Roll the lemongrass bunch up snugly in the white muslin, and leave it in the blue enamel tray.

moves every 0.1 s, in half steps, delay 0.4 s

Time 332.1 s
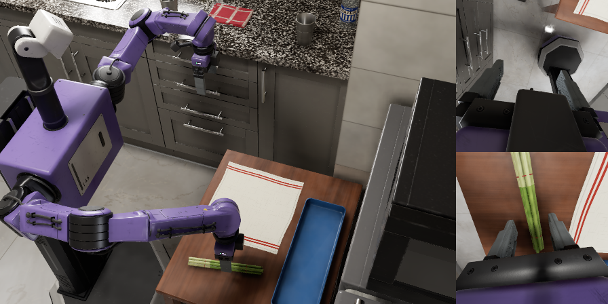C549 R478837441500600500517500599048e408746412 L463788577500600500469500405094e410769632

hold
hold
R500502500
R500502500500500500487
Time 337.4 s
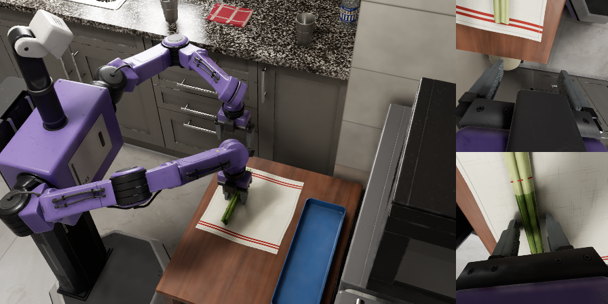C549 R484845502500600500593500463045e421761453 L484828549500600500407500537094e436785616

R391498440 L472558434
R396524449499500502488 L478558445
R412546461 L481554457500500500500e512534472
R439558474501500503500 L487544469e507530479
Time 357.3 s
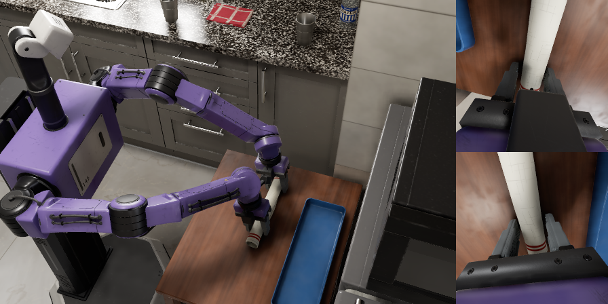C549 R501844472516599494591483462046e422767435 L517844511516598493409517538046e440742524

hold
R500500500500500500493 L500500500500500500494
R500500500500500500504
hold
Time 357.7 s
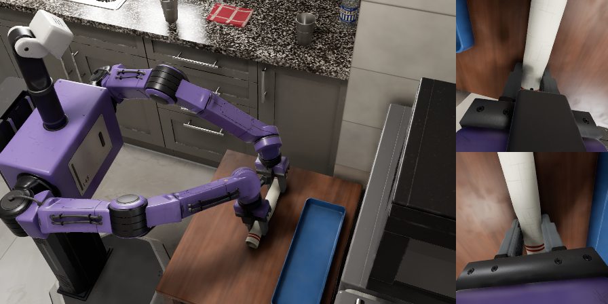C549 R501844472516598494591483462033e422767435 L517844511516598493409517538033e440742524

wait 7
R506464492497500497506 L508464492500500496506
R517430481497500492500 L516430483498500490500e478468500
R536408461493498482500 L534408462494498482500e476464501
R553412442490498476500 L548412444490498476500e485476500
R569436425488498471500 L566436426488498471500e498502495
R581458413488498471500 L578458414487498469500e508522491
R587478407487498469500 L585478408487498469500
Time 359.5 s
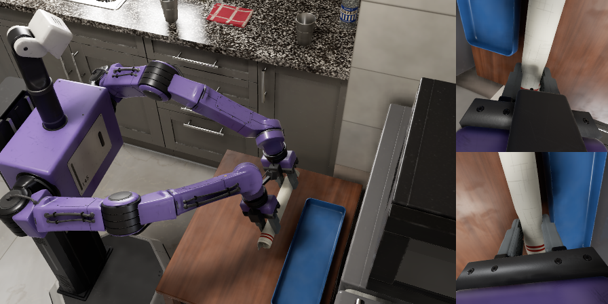C549 R513828459533593487587465465033e420760431 L529828498533594487413535535033e438740523

R582506409487498469500 L581506413487496469500
R559506434490498476500 L559506434490498476500
hold
R510500487
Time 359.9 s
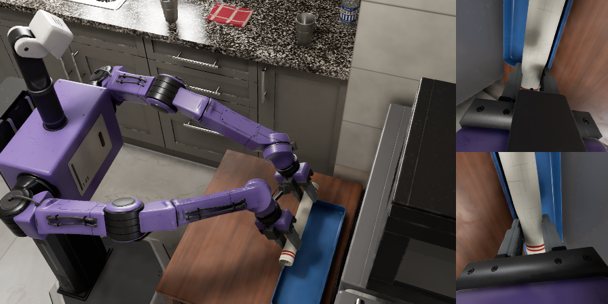C549 R527827444549585482580448469033e421766431 L542826483549585482420552531033e442752519

L501498498
hold
hold
hold
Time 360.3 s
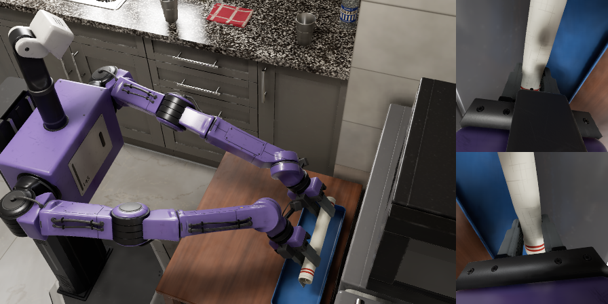C549 R537828433559578479573437473033e422772433 L551828473559578479427562527033e445764519

hold
hold
R499524502498500499500 L499524502499500497500
R498548504499500497500 L497548501
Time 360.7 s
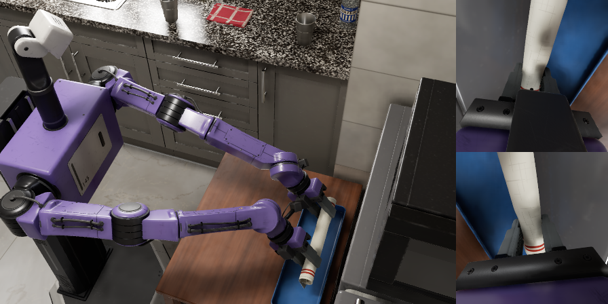C549 R537828433559578478573437473033e422772433 L551827473559578478427563527033e445764519

R491564505501500503500 L491564505499500502500
R484560506503500508500 L485558505503500508500
R477548508505500513500 L477548508503500512500
R474536511505500513500 L475536509503500512500
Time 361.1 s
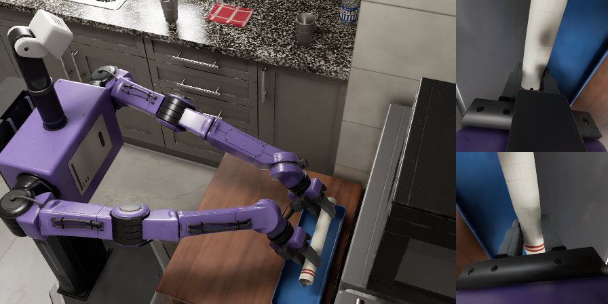C549 R537829433559577478573437473033e422774433 L551829473559578478427563527033e445765518

R479522508 L480522507503500508500
hold
R496504500
L498500499
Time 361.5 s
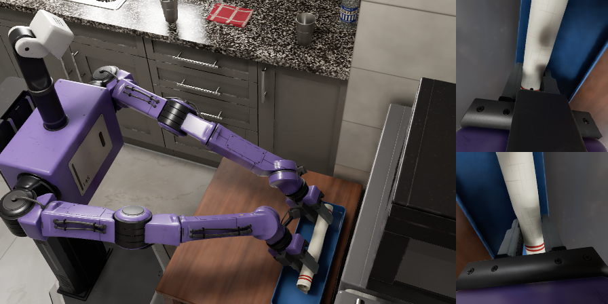C549 R534838434556580479575440472033e422777433 L549838474556580479425560528033e445768518

hold
hold
R502498501500500500510 L503498499500500500510
R503496499500500500508 L503496499500500500508
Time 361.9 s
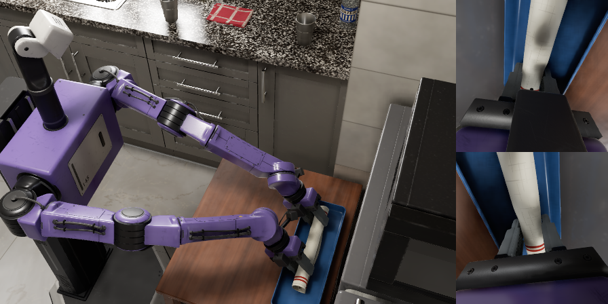C549 R532841435554582480577442471033e422777433 L547840475554582480423557529033e445768518

hold
L502498501
R500496500500500500503 L500496500500500500503e505492509
R490480504 L490480504
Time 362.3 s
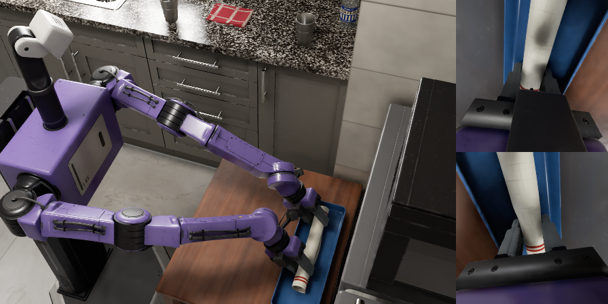C549 R533840435554582480577442471042e422777433 L547840475554582480423558529043e445768518

R476460510 L479460513
R460434513 L470436535
R446418519500500500511 L463418556500500500511
R441406521 L460408574
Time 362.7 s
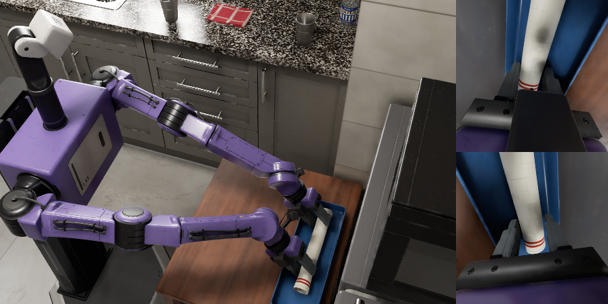C549 R533840435554582480577443471044e422777433 L547840475554582480423557529044e445767519

R440402524499500502511 L459404580499500502511
R440402522 L461402581
R444406520 L464404574e459398546
R460432513 L474430552e470430535
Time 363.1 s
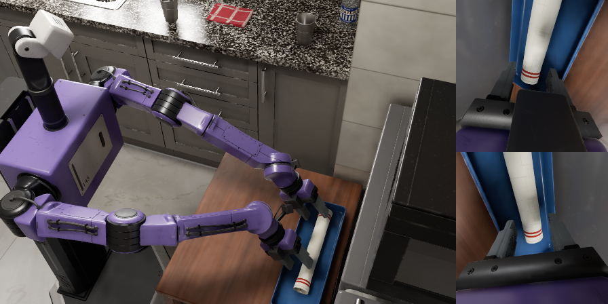C549 R527830437554582480576442471055e418763423 L543830480554582480424558528055e440749519

R477462508 L484460528
hold
hold
hold
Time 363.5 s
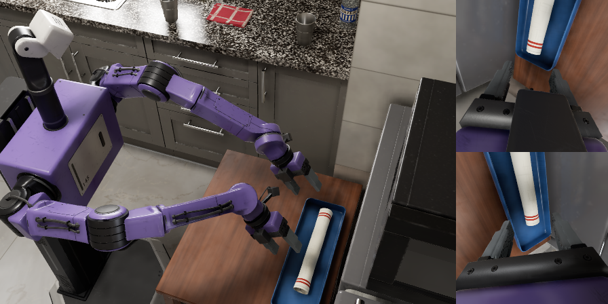C549 R517815440554582480577442472066e413750417 L537815493554582480423558528066e434732526

hold
hold
hold
hold
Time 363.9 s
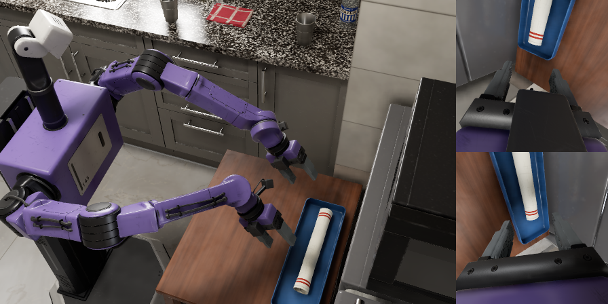C549 R516812441554582480577443472066e412749417 L536812495554582480423557528066e433730526

hold
hold
hold
hold
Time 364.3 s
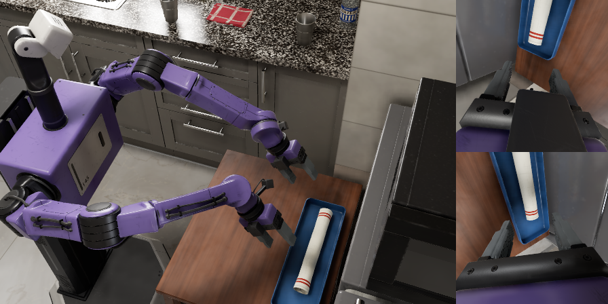C549 R516812441554582480577443472066e412749417 L536811495554582480423557528066e433730526

hold
hold
hold
hold
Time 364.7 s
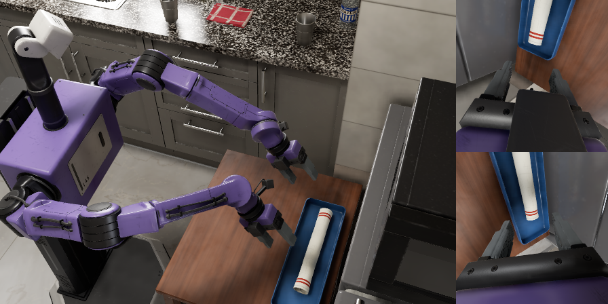C549 R516812441554582480577443472066e412749417 L536811495554582480423557528066e433731526

hold
hold
hold
hold
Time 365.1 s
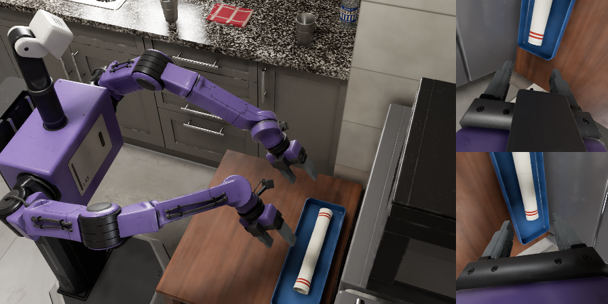C549 R516812441554582480577443472066e412749417 L536811495554582480423557528066e433731526

done
